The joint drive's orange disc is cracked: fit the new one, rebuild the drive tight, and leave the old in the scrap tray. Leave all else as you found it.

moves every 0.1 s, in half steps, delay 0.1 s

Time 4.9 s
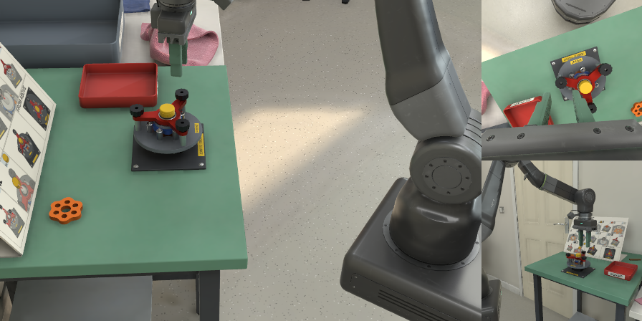C540 R474679526500600500486500401034e542577480

R502514500
R504532499
R506544499
R508548499500502500500
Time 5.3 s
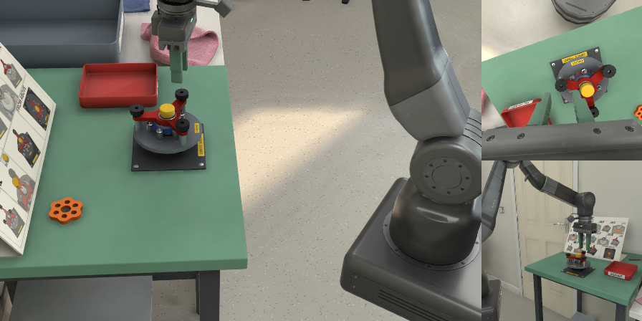C540 R474684526500600500486500401034e540578481

R506542499
R502534500
R502526500
R502520500
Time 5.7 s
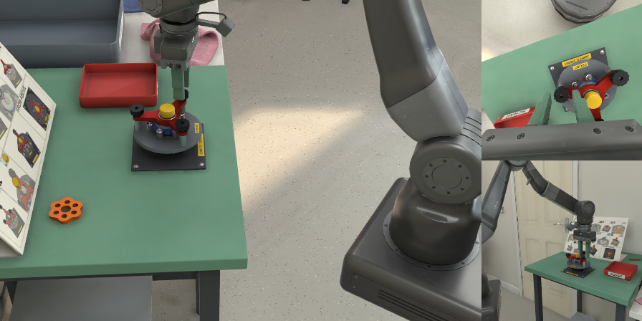C540 R475693526500600500485500401034e536580483

R502510500
hold
hold
R502498500500500500482
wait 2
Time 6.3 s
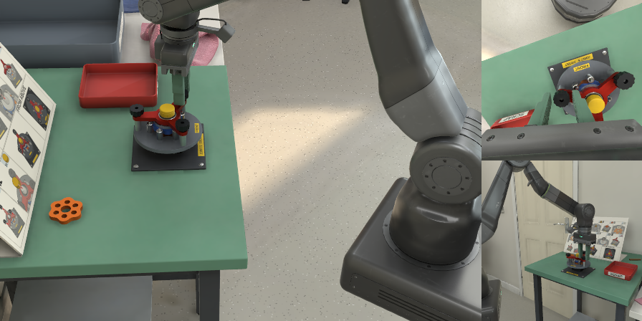C540 R475695526500600500485500401034e535581483

hold
hold
hold
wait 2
R502498500500450500500
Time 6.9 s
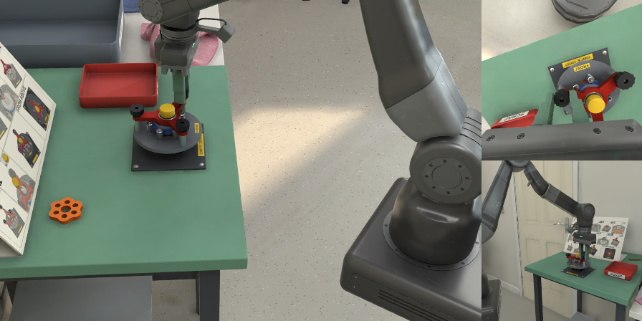C540 R475695527500600500485500401024e535581483

R502498500500402500500
R502498500500386500500
R502498500500384500500
R502498500500384500500
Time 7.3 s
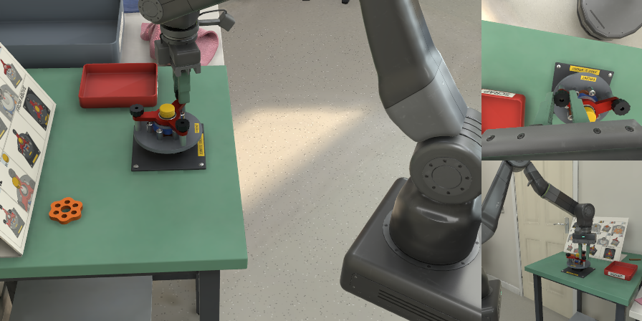C540 R475695527500600500553500415024e535581483

R502498500500386500500
R502498500500386500500
R502498500500384500500
R502498500500384500500
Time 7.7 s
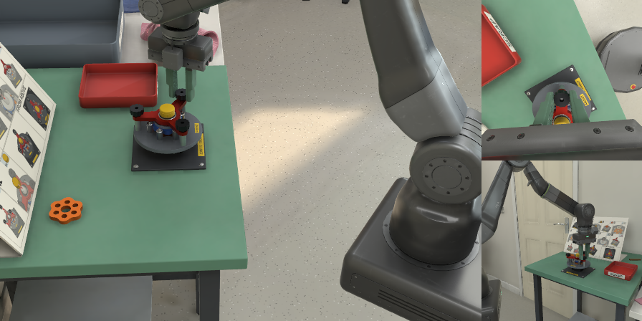C540 R475695527500600500597500476024e535581483

R502498500500386500500
R502498500500386500500
R502498500500384500500
R502498500500384500500
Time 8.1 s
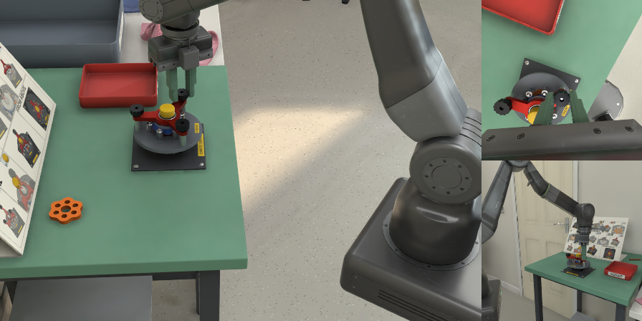C540 R475695527500600500580500560024e535581483

R502498500500384500500
R502498500500384500500
R502498500500386500500
R502498500500386500500
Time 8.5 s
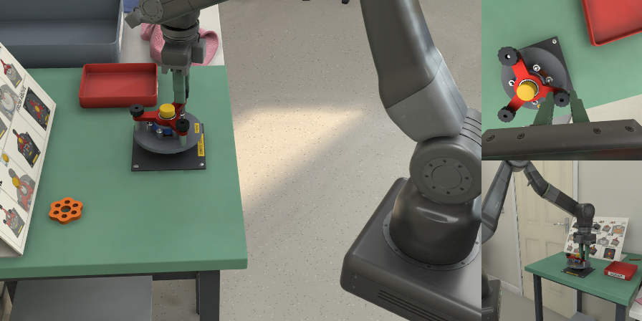C540 R475695527500600500503500600024e535581483

R502498500500384500500
R502498500500384500500
R502498500500386500500
R502498500500386500500
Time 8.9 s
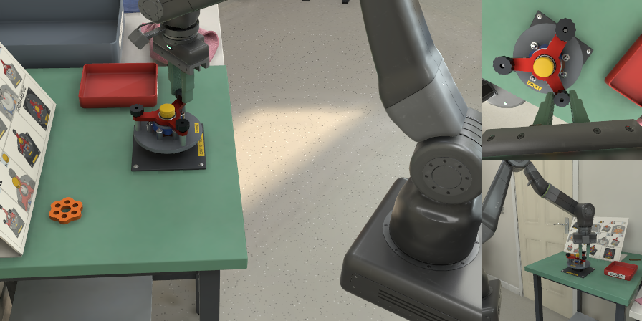C540 R475695527500600500418500557024e535581483

R502498500500384500500
R502498500500384500500
R502498500500386500510
R502498500500386500507
